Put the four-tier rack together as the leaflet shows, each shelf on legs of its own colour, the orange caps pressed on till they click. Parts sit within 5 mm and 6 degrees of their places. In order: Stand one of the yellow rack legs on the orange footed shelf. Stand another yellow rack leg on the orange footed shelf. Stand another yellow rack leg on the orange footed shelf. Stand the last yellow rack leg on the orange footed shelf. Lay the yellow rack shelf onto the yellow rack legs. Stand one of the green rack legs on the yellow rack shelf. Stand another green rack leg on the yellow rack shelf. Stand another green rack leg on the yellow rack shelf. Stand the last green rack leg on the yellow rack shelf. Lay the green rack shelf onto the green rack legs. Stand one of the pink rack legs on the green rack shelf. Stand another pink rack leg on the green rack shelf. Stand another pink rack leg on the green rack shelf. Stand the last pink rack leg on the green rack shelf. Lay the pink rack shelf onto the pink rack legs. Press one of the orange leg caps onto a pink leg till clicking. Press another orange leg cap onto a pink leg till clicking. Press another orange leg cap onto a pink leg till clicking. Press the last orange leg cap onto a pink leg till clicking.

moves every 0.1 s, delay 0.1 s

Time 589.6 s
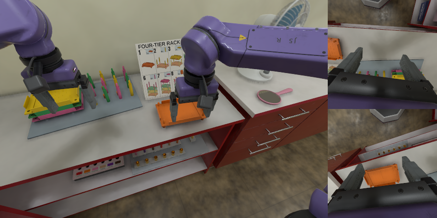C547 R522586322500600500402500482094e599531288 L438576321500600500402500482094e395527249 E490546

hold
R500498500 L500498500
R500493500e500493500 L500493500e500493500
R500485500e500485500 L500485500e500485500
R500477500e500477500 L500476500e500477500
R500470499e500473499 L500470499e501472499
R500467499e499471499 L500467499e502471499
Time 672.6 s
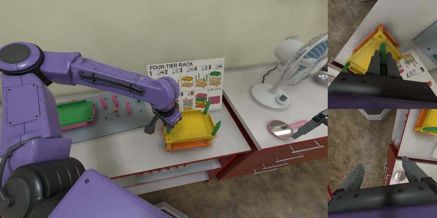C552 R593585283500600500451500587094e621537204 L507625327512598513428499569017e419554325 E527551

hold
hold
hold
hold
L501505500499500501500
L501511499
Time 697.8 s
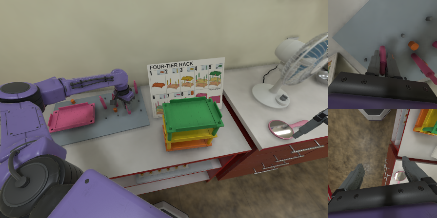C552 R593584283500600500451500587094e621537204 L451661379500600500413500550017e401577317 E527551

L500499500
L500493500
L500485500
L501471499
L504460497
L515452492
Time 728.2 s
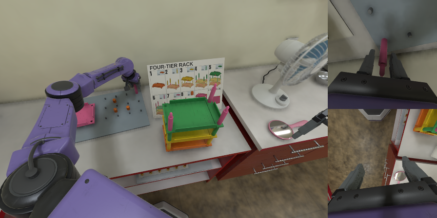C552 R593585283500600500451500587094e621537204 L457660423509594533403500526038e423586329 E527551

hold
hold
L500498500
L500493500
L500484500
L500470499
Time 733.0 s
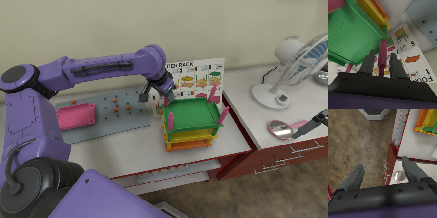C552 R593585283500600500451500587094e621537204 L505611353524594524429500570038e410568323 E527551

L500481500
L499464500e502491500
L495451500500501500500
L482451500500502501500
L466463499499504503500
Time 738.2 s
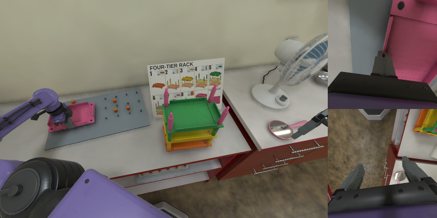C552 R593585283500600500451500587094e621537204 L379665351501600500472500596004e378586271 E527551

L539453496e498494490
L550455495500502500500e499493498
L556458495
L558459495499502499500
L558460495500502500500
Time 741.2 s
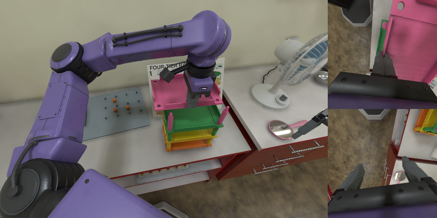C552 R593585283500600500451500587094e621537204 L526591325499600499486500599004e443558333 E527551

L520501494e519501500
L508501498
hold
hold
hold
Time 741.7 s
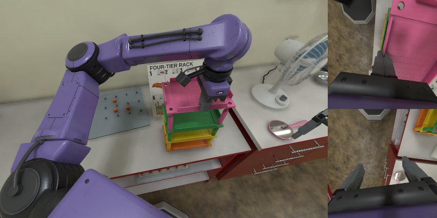C552 R593585283500600500451500587094e621537204 L533592322500600500486500599004e453558333 E527551

L500500500501500500500
hold
hold
L500505501501500499500
L501510501502501499500
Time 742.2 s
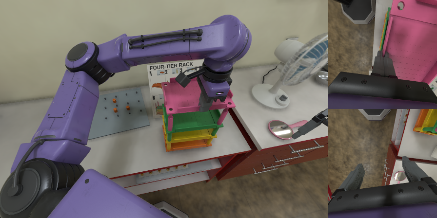C552 R593585283500600500451500587094e621537204 L533592322500600500486500599004e453558333 E527551

L502516501
L501519501
L500520500
L500517500
L500512500
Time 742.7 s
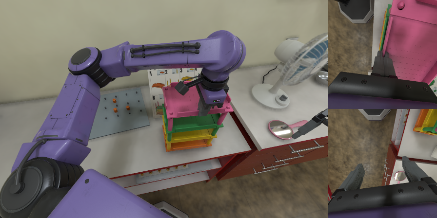C552 R593585283500600500451500587094e621537204 L534599323501600502487498599004e452562334 E527551

Le500506501
hold
L500501500
hold
hold
L499501500500500500535
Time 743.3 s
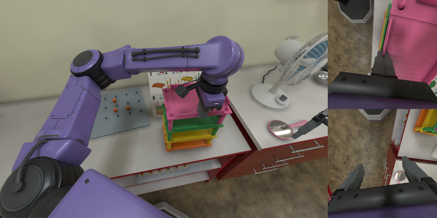C552 R593585283500600500451500587094e621537204 L534601323501600502487498599004e452564334 E527551

hold
L500501500
hold
L500496500
L499488500
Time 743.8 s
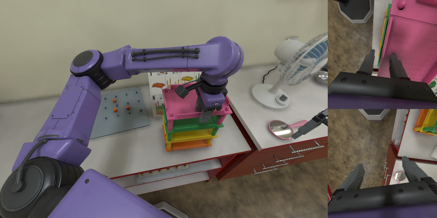C552 R593585283500600500451500587094e621537204 L534601323500600502487498599039e452564334 E527551

L491478504501497499500
L477470510502493499500e477484497
L461473518503489498500
L448483524504486497500
L439493528504484497500e438504491
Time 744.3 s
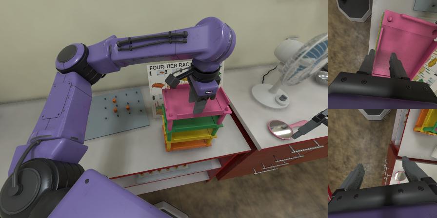C552 R593585283500600500451500587094e620537204 L527593326502600504481497598039e445559333 E527551

L436500530504483497500
L435503530504482497500
L435506530505482497500
L436511528505482498500e440518473
L438517527504483498500e444522470
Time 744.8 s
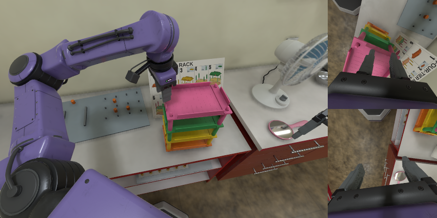C552 R593585283500600500451500587094e621537204 L499593339506599512455492589039e418562327 E527551

L439524527504483498500e449524467
L440528528504483498500
L440530527505483498500
L441530527505484498500
L441530526505484498500
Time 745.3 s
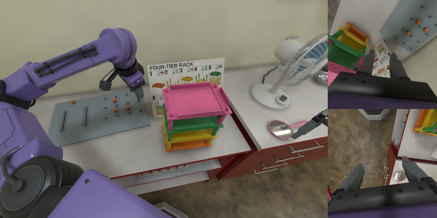C552 R593585283500600500451500587094e621537204 L473603351506598519434489574039e396571312 E527551

L441530526504484498500
L441530526504484497500
L441530527504484497500
L441529527505484497500
L440529527505484497500
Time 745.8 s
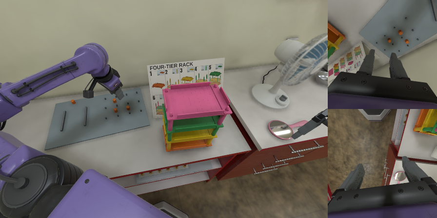C552 R593585283500600500451500587094e621537204 L448616362505596526418489556039e384575294 E527551

L440530526505484498500
L440530526505483498500
L441530526505483497500
L441530527505484497500
L441530527505484497500
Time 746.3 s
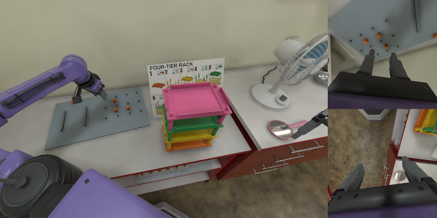C552 R593585283500600500451500587094e621537204 L425628372502594533407489536039e379577283 E527551

L441529527505484497500
L441529526505484497500
L441529526505484497500
L440529526505483498500
L441529527505483497500
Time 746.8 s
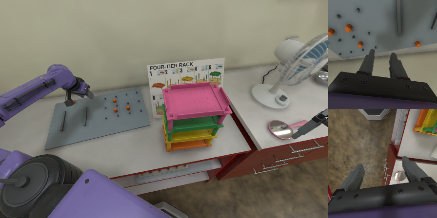C552 R593585283500600500451500587094e621537204 L400641383498592539401492513039e379578282 E527551

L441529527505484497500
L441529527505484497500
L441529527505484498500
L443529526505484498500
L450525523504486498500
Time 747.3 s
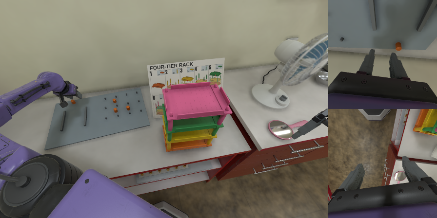C552 R593585283500600500451500587094e621537204 L372655395491590543401497487039e382579291 E527551

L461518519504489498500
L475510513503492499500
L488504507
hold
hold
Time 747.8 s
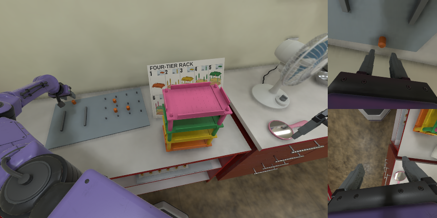C552 R593585283500600500451500587094e621537204 L358661401487588545404500474039e388580302 E527551

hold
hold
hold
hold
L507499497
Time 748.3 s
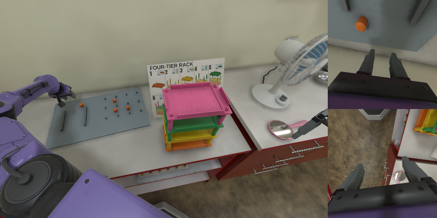C552 R593585283500600500451500587094e621537204 L359661401487588546404500473039e389580302 E527551

L515500494
L528500488
L537500483
L536499484
L528499487
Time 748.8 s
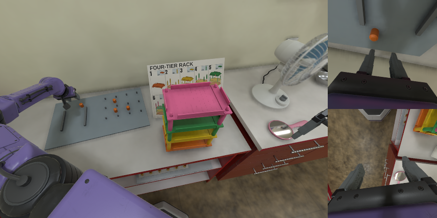C552 R593585283500600500451500587094e621537204 L368662397487588546404500473039e385579297 E527551

L516499493
L508500497
hold
hold
hold
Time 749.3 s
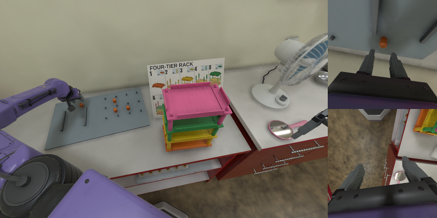C552 R593585283500600500451500587094e621537204 L374661395487588546404500473039e383579293 E527551

L502505498500501500500
L502511497499501499500
L502518497
L501522499
L500520499500500500500
L501516499
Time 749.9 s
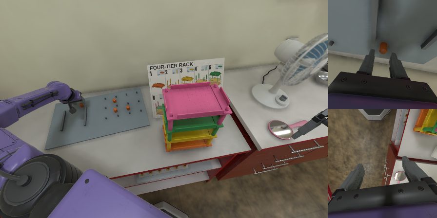C552 R593585283500600500451500587094e621537204 L374665394488589545403500474039e384579295 E527551

L500508499
hold
hold
L500500500500500500462
hold
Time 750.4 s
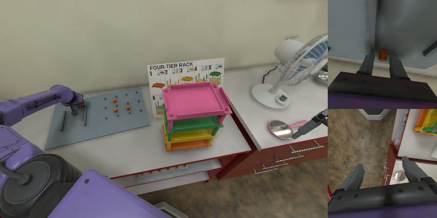C552 R593585283500600500451500587094e621537204 L374670394488588545403500474039e385580296 E527551

hold
hold
L500499500
L501492500
L504483499500501500500
L516471496500502500500
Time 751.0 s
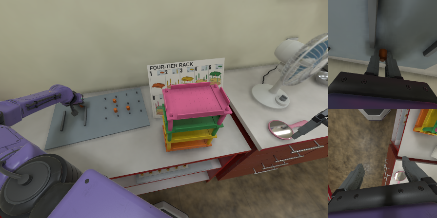C552 R593585283500600500451500587094e621537204 L374670394488588545403500474019e385580296 E527551

L529463493500503500500e489495479
L543460490500505500500e490494478
L552462487500506500500
L557464486500507500500
L559466485500507500500
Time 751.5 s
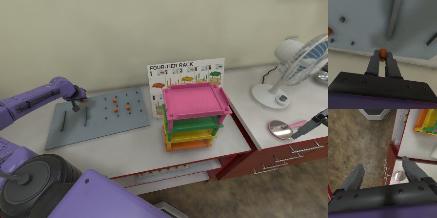C552 R593585283500600500451500587094e621537204 L387656391490588546402500479019e381578288 E527551

L559467485500507500500
L559467484499507500500
L559466484499507500500
L559466484499508500500
L559466483500508500500
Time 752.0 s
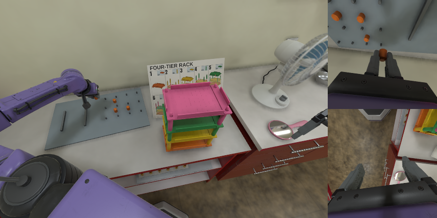C552 R593585283500600500451500587094e621537204 L412641385495588547401500489019e380578284 E527551

L560467483500507499500
L560467482500507499500
L559467482499507500500
L559466482499507500500
L559466482499507500500
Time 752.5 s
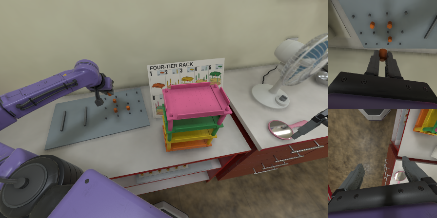C552 R593585283500600500451500587094e621537204 L437627377500588547400500500019e381577288 E527551

L559466481500507500500
L558467481500508500500
L557466480500508500500
L557467480500507500500
L557466480500507500500
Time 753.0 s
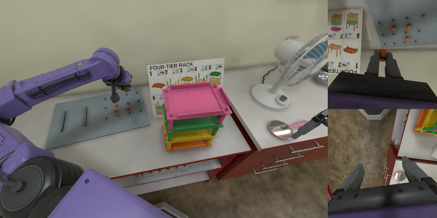C552 R593585283500600500451500587094e621537204 L459614370504588547400500509019e387575301 E527551

L558466480500507500500e532488538
L557466479500507500500e536487537
L557468479499507500500
L558470478500507500500
L560474477500508499500
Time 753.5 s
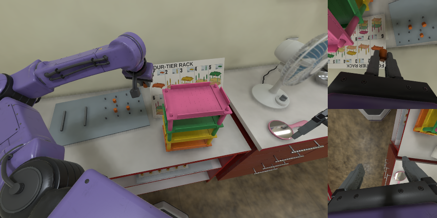C552 R593585283500600500451500587094e621537204 L486598361509588546402500520019e401569317 E527551

L562482476500508499500e547480526
L563489475500508499500e551484524
L564495474500508500500e554485521
L564498473500508500500e556486517
L564499473500509500500e557490514
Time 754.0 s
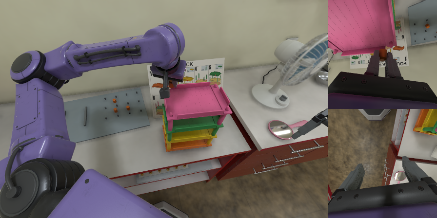C552 R593585283500600500451500587094e621537204 L512590351514588544405500531019e422560328 E527551

L564499472500509499500e557492510
L564499472500509499500e558492506
L563499472500508499500e558491501
L562499472500508499500e557495498
L559499473500508499500e554498495
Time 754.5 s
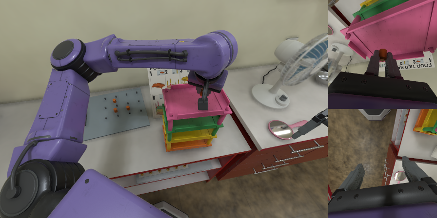C552 R593585283500600500451500587094e621537204 L539590339519589542409499542019e448556332 E527551

L548499478500507499500
L534500484
L518500492
L507500497
L501499500500501499500
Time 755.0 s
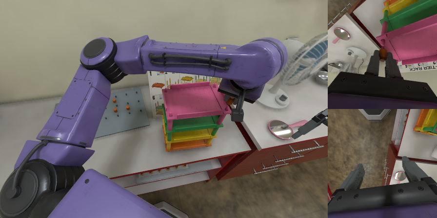C552 R593585283500600500451500587094e620537204 L558590331523589540413500549019e465554330 E527551

hold
hold
hold
L500506501501500500500
L500512501
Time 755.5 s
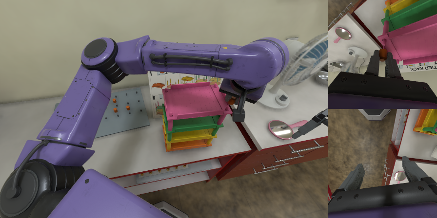C552 R593585283500600500451500587094e621537204 L558589331524588540413500550019e465554330 E527551

L500517501e500510503
L500520501e500513504
L500520501e500514504
L500519501
L500517501
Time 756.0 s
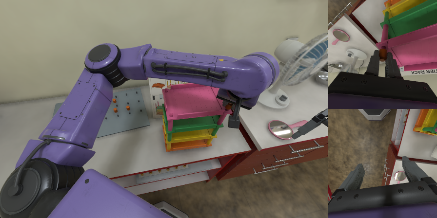C552 R593585283500600500451500587094e621537204 L559597331524588541413500550019e465558331 E527551

L500514502
hold
hold
L501506503
L501503502
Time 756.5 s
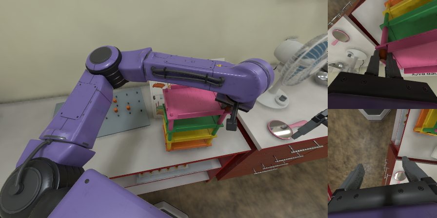C552 R593585283500600500451500587094e621537205 L559599332525588542414500550019e466560332 E527551

L501499502
L500495501
hold
hold
hold
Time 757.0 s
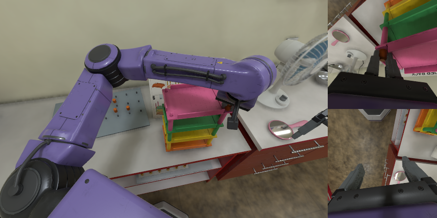C552 R593585283500600500451500587094e621537204 L558598331524588541413500550019e465558331 E527551

hold
hold
L500499500
hold
hold
hold
L500499499
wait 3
L499502500
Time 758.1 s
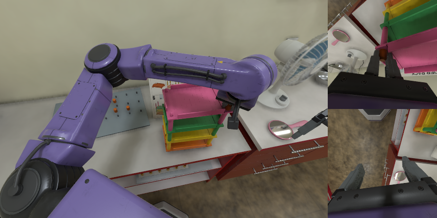C552 R593585283500600500451500587094e621537204 L559597331524588541413500550019e465558331 E527551

L499505500500500501519e501505501
hold
L500503500
hold
L500499500
